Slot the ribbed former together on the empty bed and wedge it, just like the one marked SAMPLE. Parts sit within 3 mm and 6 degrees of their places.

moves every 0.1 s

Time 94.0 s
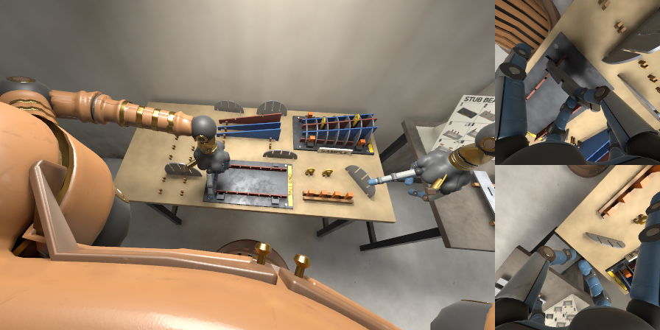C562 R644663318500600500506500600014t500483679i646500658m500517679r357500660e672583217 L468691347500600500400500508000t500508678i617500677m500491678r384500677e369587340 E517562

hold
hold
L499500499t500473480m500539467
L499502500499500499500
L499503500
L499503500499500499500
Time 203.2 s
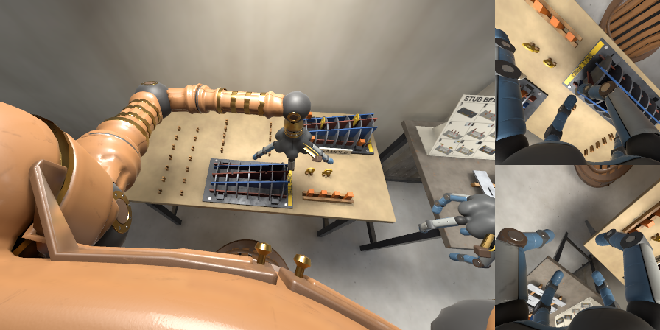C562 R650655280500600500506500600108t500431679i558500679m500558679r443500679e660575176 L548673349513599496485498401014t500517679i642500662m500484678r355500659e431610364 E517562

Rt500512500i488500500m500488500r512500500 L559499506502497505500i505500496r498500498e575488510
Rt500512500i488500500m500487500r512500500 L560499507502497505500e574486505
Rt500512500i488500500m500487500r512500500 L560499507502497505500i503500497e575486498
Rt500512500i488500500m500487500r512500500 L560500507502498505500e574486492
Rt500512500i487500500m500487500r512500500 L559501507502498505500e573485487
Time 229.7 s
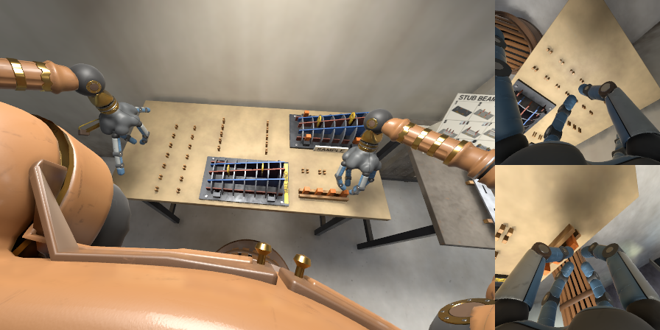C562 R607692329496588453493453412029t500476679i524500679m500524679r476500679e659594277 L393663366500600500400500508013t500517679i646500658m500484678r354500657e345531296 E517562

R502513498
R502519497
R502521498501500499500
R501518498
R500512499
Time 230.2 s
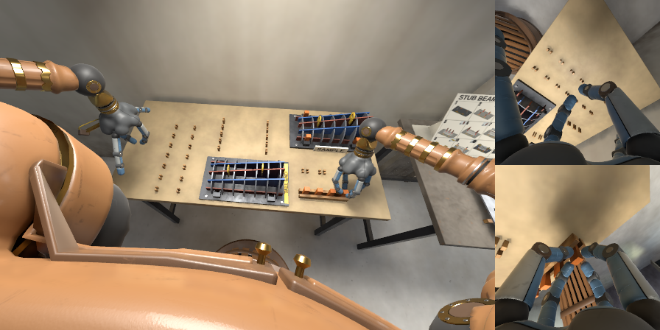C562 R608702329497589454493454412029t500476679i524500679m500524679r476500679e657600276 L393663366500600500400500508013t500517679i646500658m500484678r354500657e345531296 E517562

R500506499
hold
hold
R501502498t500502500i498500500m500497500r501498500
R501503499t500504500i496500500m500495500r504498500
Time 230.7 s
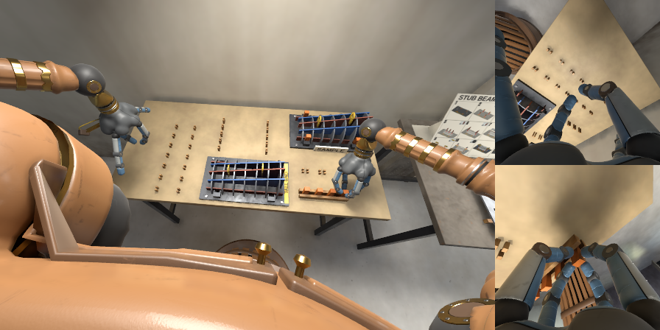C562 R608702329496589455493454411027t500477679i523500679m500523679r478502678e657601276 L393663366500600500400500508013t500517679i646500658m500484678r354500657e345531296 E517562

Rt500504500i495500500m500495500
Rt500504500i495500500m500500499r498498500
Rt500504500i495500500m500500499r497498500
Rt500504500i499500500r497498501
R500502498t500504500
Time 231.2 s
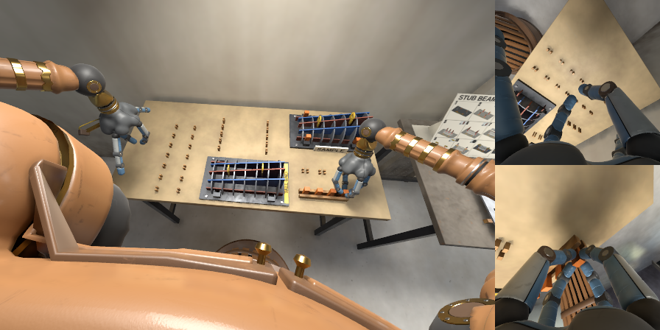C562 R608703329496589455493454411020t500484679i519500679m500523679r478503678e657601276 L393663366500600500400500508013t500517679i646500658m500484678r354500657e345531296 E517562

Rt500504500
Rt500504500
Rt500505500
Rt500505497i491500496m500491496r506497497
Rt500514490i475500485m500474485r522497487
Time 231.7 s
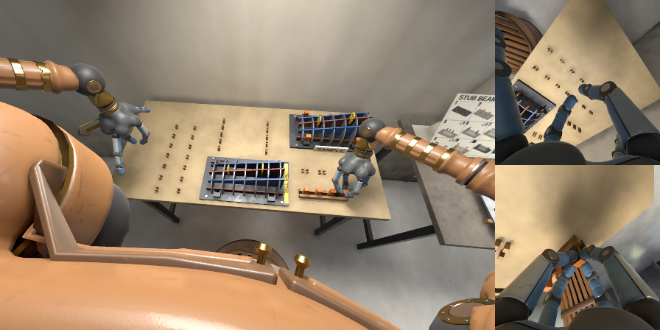C562 R608703329496589455493454411015t500488679i517500679m500522679r480503677e657601276 L393663366500600500400500508013t500517679i646500658m500484678r354500657e345531296 E517562

R501501498t500524482i463500473m500461473r534497476e499497505
R501498498t500526480i461501469m500459469r536497473
R500491498t500525481m500460470r536498474
R500482498t500523484i464501474m500464474r533498478
R501467498t500524483i464501473m500463473r533498477
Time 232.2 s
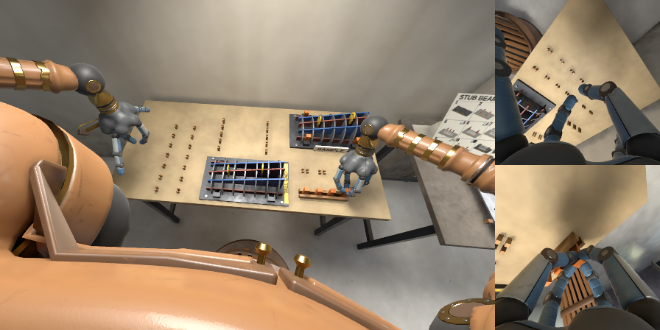C562 R607697329497589455493455411012t500489677i516499678m500520678r481502676e658598276 L393663366500600500400500508013t500517679i646500658m500484678r354500657e345531295 E517562

R500454498t500519487i470502479m500469479r527498483e508476499
R500445498t500519488i470502480m500470481e509470500
R498441500t500521485i467502476m500466477r530498480e507471502
R488443503t500524483i463502472m500463473r534498476e502474509 L501499499
R475450507499500500500t500525481i462502470m499461471r535498474e495479519
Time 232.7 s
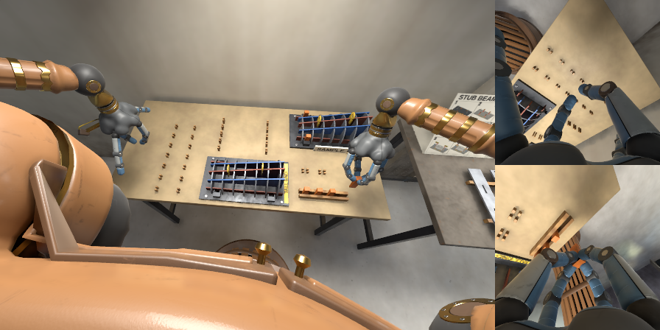C562 R604667330497590456493455411012t500489677i516499678m500520678r482502676e663583276 L393663366500600500400500508013t500517679i646500658m500484678r354500657e345531296 E517562

R459468512499500499500r535498475e485488533
R447485516500500499500t500525482e476497543
R441495517500500498500e470505546
R441498517e467506545
R442499516501500499500e465505543
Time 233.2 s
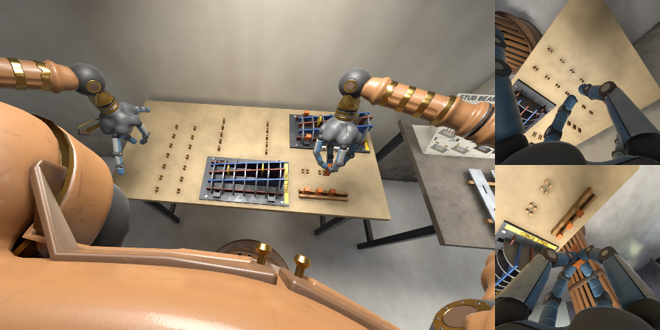C562 R574661339501590455491456411011t500489677i516499678m500520678r482502676e650581296 L393663366500600500400500508013t500517679i646500658m500484678r354500657e345531295 E517562

R442499515501500499500e461506542
R442499515501500499500e457507541
R442499516501500498500e455505539
R442500517e452503537
R442500517502500499500e450503534
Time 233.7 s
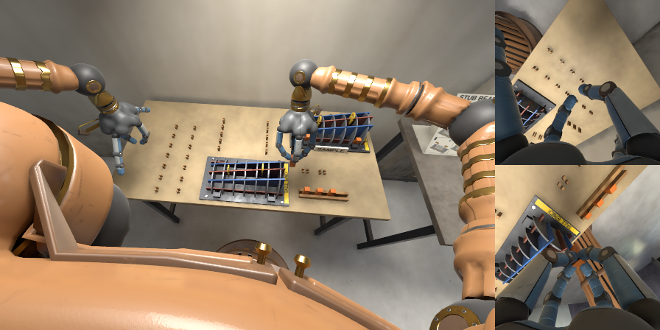C562 R542661349504590456490457410011t500489677i516499678m500520678r482502676e627583318 L393663365500600500400500508013t500517679i646500658m500484678r354500657e345531295 E517562

R442499516502501499500e449501531
R442499516502501499500e446499529
R443498516502500499500e443499526
R443499516502500498500e441500522
R442499517e438500519
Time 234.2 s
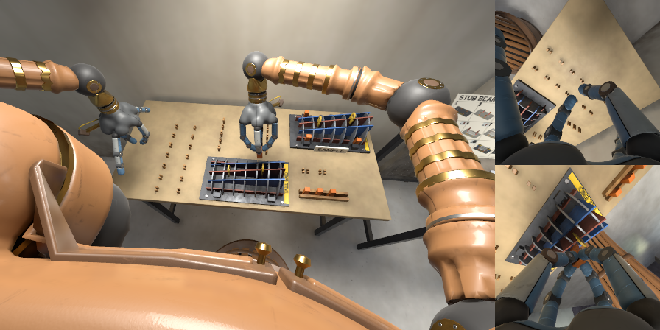C562 R510661358508590457488459410011t500489677i516499678m500520678r482502676e597583333 L393663365500600500400500508013t500517679i646500658m500484678r354500657e346531295 E517562

R442499517502500499500e435498516
R442499517502500499500e433497512
R443500516502500499500e432498507
R446505515502500499500e431499502
R451513514503500499500
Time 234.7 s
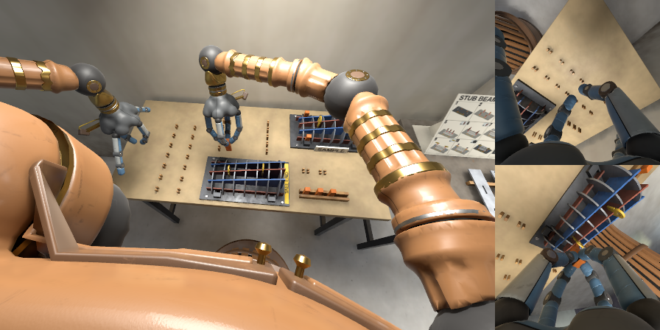C562 R482662366510590458487459410011t500489677i516499678m500520678r482502676e561582338 L394663365500600500400500508013t500517679i646500658m500484678r354500657e346530295 E517562

R464526511503500499500
R478537507
R491542503i462503470
R500542501e479520491
R503537499e483516492
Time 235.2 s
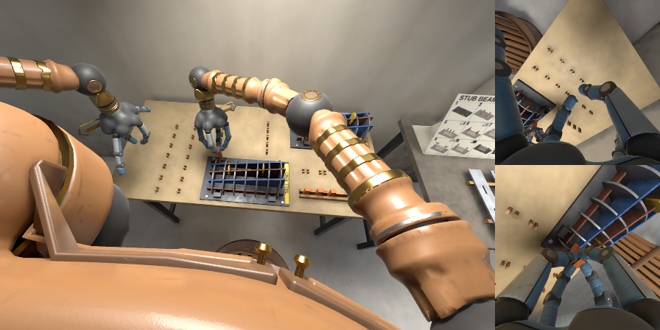C562 R470684370512591459486461409011t500489677i516499678m500520678r482502676e540591333 L394663365500600500400500508013t500517679i646500658m500484678r354500657e346530295 E517562

R503530499e484515492
R502520499e487511494
R502511499501500500500
R501503499
hold
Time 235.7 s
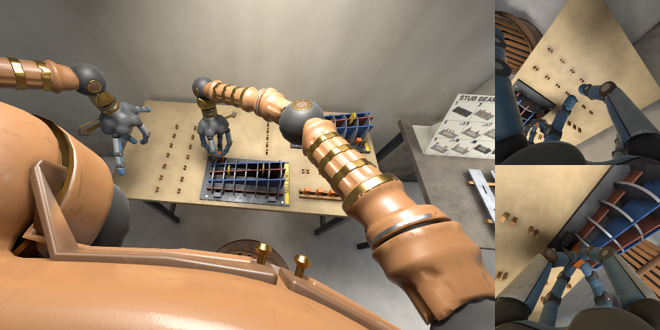C562 R470693370512591460486461409011t500489677i516499678m500520678r482502676e536596331 L394663365500600500400500508013t500517679i646500658m500484678r354500657e346531295 E517562

hold
hold
hold
hold
R502498498
hold
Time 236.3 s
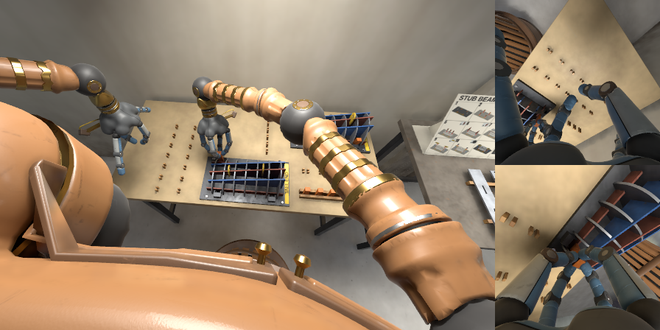C562 R470692370512591460486461409011t500489677i516499678m500520678r482502676e536596331 L394663365500600500400500508013t500517679i646500658m500484678r354500657e346531295 E517562

hold
R501498498
hold
Ri462504470r534499476
R502500498
R502502499501500500500
R502503498
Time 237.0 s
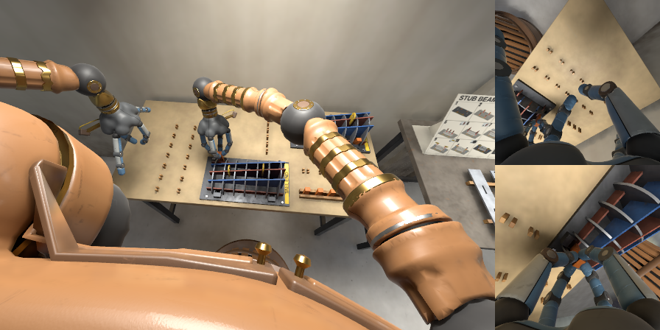C562 R471693371512591460486462409011t500489677i516500678m500520678r481503676e537596331 L394663365500600500400500508013t500517679i646500658m500484678r354500657e346531295 E517562

R501503498
R501503498
R500503498
hold
R499500498
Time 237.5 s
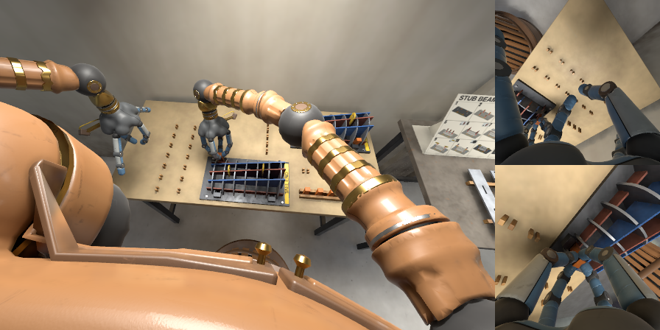C562 R470695371512591461486462408011t500489677i516500678m500520678r481503676e536598330 L394663365500600500400500508013t500517679i646500658m500484678r354500657e346531295 E517562

R499499498501500501500
R499499497501500502500
R502500498500500505500
R504502498500500507500
R505503497501500507500
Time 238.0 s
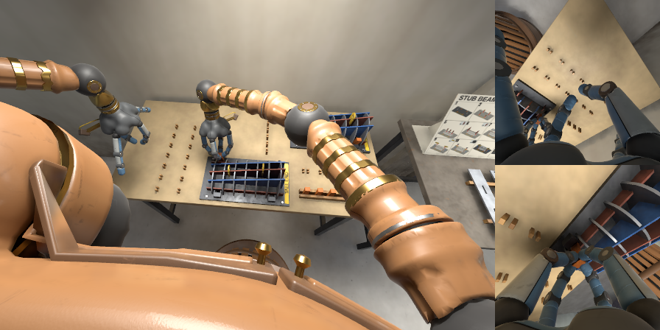C562 R471696371508592461488462408011t500489677i516500677m499520678r481502677e541599332 L394663365500600500400500508013t500517679i646500658m500484678r354500657e346531296 E517562

R505502497501500507500
R505502498500500507500
R504503498500500505500
R503503498500500503500
R502504497500500502500
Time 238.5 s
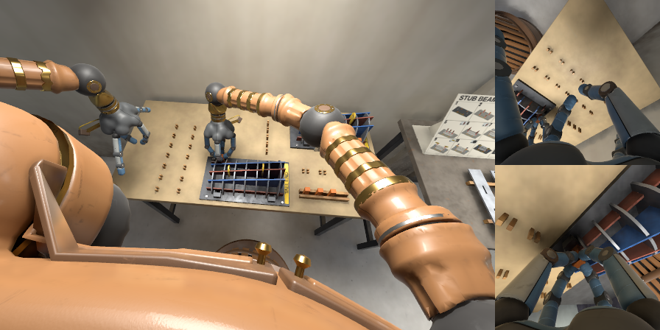C562 R472698370498593462493462408011t500489677i516500677m499520678r481502677e550601332 L394663365500600500400500508013t500517679i646500658m500484678r354500657e346531295 E517562

R502504497
R501504498
R501503498
R501503498
R501504498
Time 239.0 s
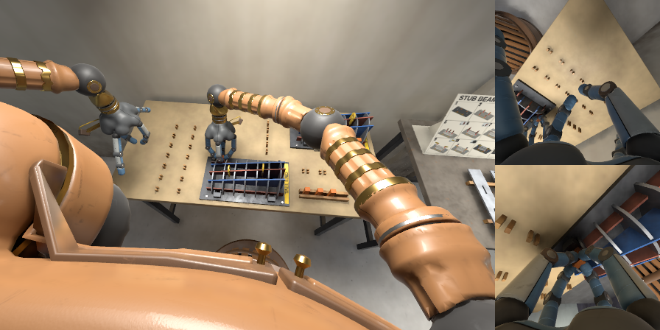C562 R472700370497592462493462408011t500489677i516500677m500520678r481503676e550603332 L394663365500600500400500508013t500517679i646500658m500484678r354500657e346531296 E517562

R500504497t500524483i462503471m500460470r535499476
R500504497
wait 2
Rt500512492i479502487m500478487r519500489
R501503498t500499500i499500500m500499500r501500500
Ri501500500m500501500r499500500
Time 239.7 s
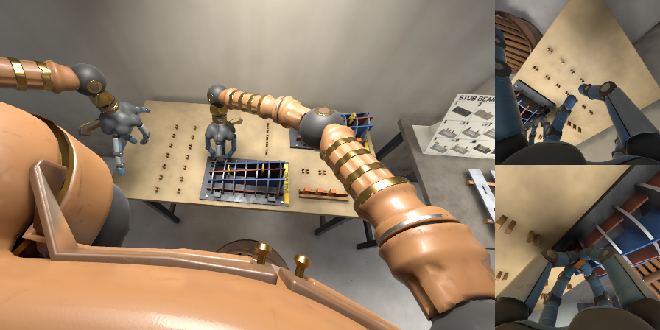C562 R472700371497592462493462408013t500489677i517501678m500522679r481503677e550603332 L394663366500600500400500508013t500517679i646500658m500484678r354500657e346531296 E517562

R501502497t500498500i501500500r499500500
Rt500498500i501500499m500501499r499500499
R501497498t500497500i502500500m500502500r498500500
R501490498t500491501i506500501m500505500r494498501e497492503
R501481498t500491501i507500501m500504500r493497501
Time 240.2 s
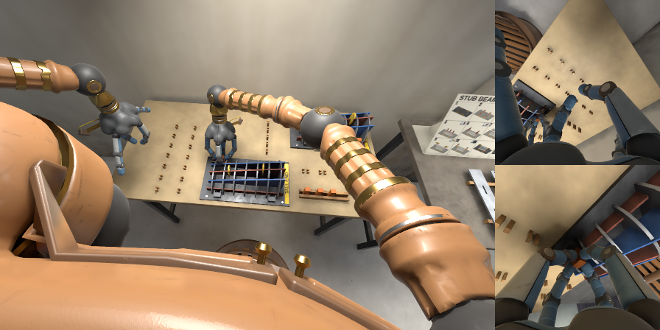C562 R472699370497592462493462408022t500483677i520500678m500525679r477503677e551601332 L394663365500600500400500508013t500517679i646500658m500484678r354500657e346530295 E517562

R501471499t500493501i504500500m500501500r496498501
R501463499t500497501i501500500m500498500r499499501
R504453498r502499501e511478508
R510449495r503499501e519475508
R530462489499500500500e537484505
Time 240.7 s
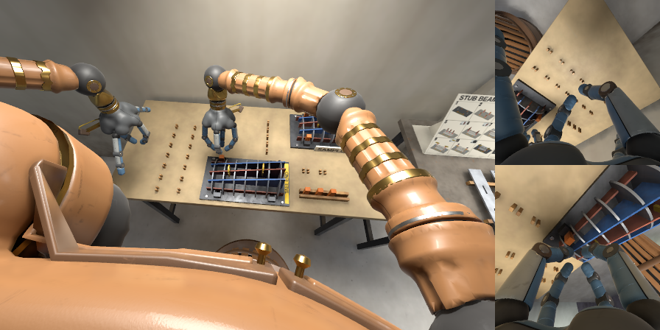C562 R474678369497593463493463407029t500476679i524500678m500525678r474500679e561591336 L394663365500600500400500508013t500517679i646500658m500484678r354500657e346530295 E517562

R549481483498500500500e553496499
R560494480e559503494
R562498480497500500500e557503490
R562500480e554503487
R560500480497500500500e552504484
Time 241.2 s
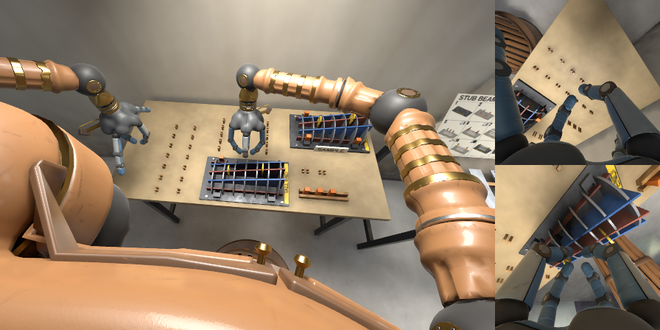C562 R500673361497592462493461408029t500476679i524500678m500524678r475500679e594590332 L394663365500600500400500508013t500517679i646500658m500484678r354500657e346531295 E517562

R560500479e552502481
R561500479e551501478
R562500480498499500500e548499476
R562500479497499500500e545499474
R561500479497500499500e543498472
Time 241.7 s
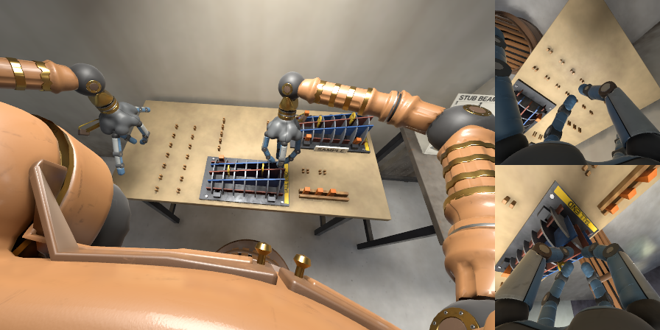C562 R536673349496591459493459409029t500476679i524500678m500524678r475500679e623590319 L393663365500600500400500508013t500517679i646500658m500484678r354500657e346531295 E517562

R561500479e542498469
R561501479498500500500e539497468
R561501480498500500500e538494466
R561500480e535494465
R561500480498500499500e532493465
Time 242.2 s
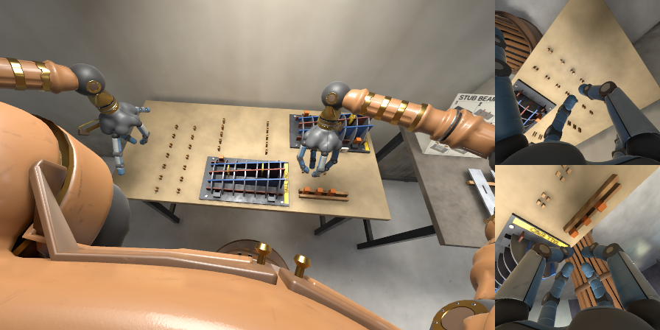C562 R569673339496590457493457410029t500476679i524500678m500524678r475500679e647587299 L393663366500600500400500508013t500517679i646500658m500484678r354500657e345531295 E517562

R560503480e528493466
R555508481498499500500e523497468
R539522486e512508478
R522536492e502516490
R509538496e495518500
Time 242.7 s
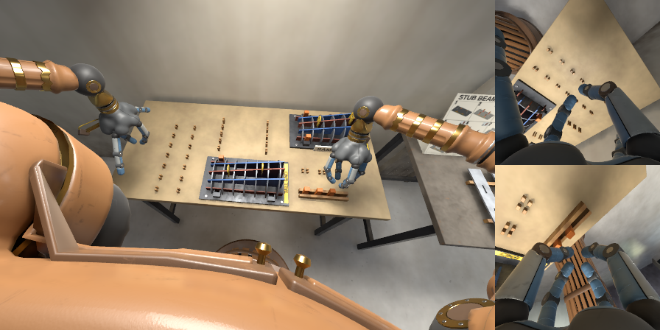C562 R593682331496589455493455411029t500476679i524500678m500524678r475500679e657589284 L393663366500600500400500508013t500517679i646500658m500484678r354500657e345531296 E517562

R503532498500500499500e493516503
R500521499
R500511499
R501505498
hold
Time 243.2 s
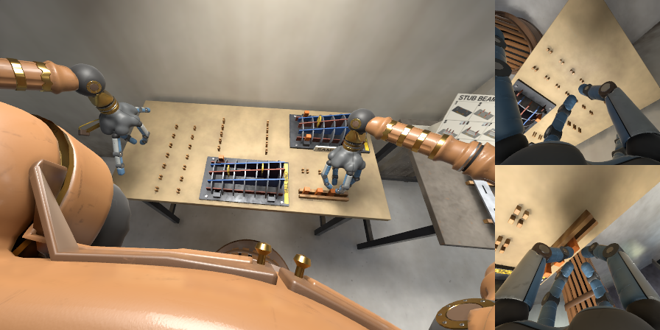C562 R594693331497589454493454411029t500476679i524500678m500524678r475500679e655594284 L393663366500600500400500508013t500517679i646500658m500484678r354500657e345531296 E517562

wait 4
R500500499
hold
R500500499
hold
hold
hold
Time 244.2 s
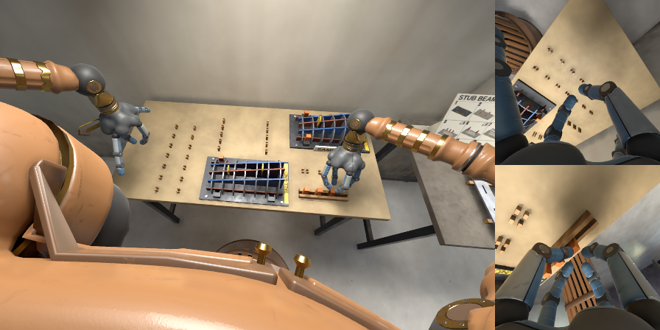C562 R594693331497589455493455411029t500476679i524500678m500524678r475500679e655594284 L393663366500600500400500508013t500517679i646500658m500484678r354500657e345531296 E517562

R500505499
R500511498
R501516498
R502518499
R501515499
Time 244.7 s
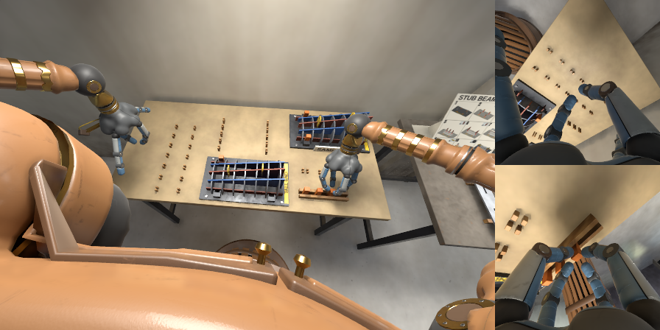C562 R594700331497589455493455411029t500476679i524500678m500524678r475500679e654598284 L393663366500600500400500508013t500517679i646500658m500484678r354500657e345531296 E517562

R500510498
R501505499
hold
hold
Rt500502500i498500500m501500500r502499500
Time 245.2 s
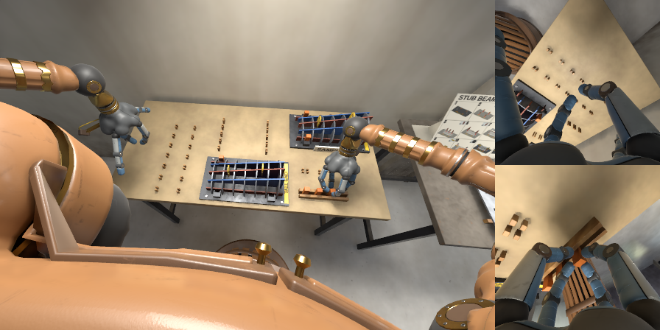C562 R594703331496589455493455411029t500476679i524500678m500525679r477501678e653600284 L393663366500600500400500508013t500517679i646500658m500484678r354500657e345531296 E517562

R500502499t500505500i496500500r504499500
hold
Rt500505500i496500500r504500500
Rt500505500i496500500m499500500r499500500
Rt500505500i501500500r499500500
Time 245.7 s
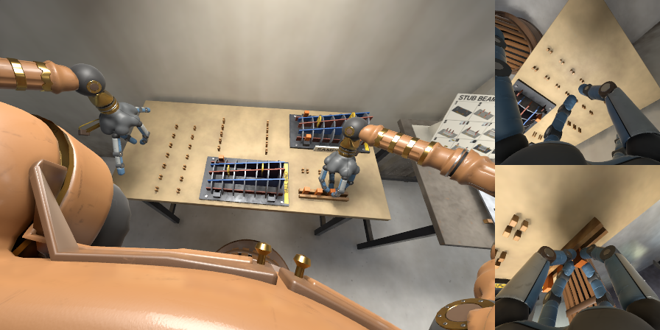C562 R594703331497589455493455411023t500483679i520500679m500526679r481500679e653600284 L393663366500600500400500508013t500517679i646500658m500484678r354500657e345531296 E517562

Rt500505500i501500500
Rt500505500m500499500
Rt500505500
Rt500505500
Rt500505497i493500496m500491496r507500496
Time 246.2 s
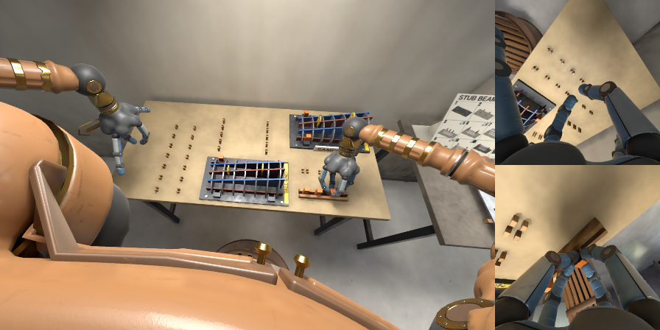C562 R594703331497589455493455411017t500490680i521500679m500527680r480500679e653600284 L393663366500600500400500508013t500517679i646500658m500484678r354500657e345531296 E517562

R501499498t500515489i477500486m500475486r523500486
R501498498t500524481i465500475m500461474r536500475
R501496499t500527479i463500472m500460471r538501472
R500490499t500526481i463500473e501493503
R500481498m500461472e504488502
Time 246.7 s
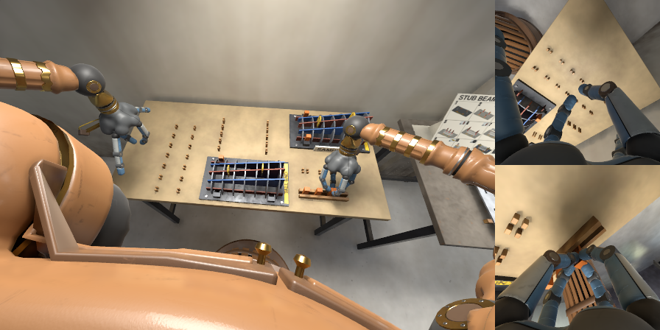C562 R593700331497589455493455411012t500492677i517500677m500523678r483500677e653599284 L393663366500600500400500508013t500517679i646500658m500484678r354500657e345531296 E517562

R501467498t500525481e506483501
R500455498e508477500
R500445500e508472501
R496443502e504472506
R481451511498500499500e493479520
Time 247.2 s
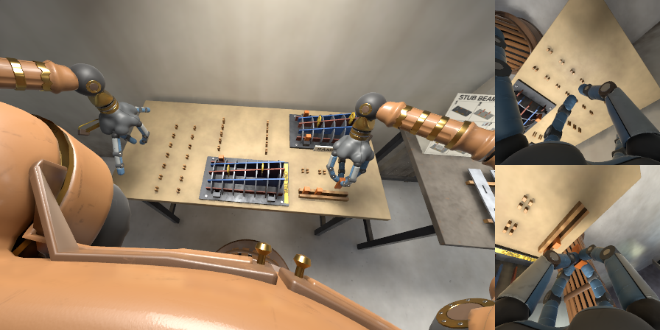C562 R592674332497590456493456411011t500492677i517500677m500523678r483500677e658585284 L393663366500600500400500508013t500517679i646500658m500484678r354500657e345531296 E517562

R465465520498500498500e479487537
R453482527498500497500e467494548
R448494530497500497500e458503551
R447499530498500497500e453505550
R448500530499501497500e451503546
